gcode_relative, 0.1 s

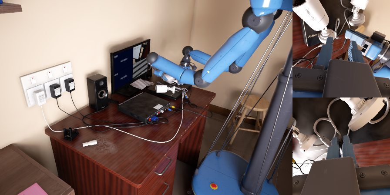R 510 -98 76, 3 19 -98, -14 -97 -19, 10. L 560 37 156, -9 -71 -70, -2 -70 71, 35. Base. Camera -55 1229 708, 48 -74 -48, -83 -56 3

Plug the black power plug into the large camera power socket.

T1 G91 G1 X-1.2 Y-1.2 Z-6.5 A-2.9 B0.7 C0.6 S0.0
T2 G91 G1 X23.7 Y-5.6 Z-1.6 A-0.1 B-0.8 C3.2 S34.5
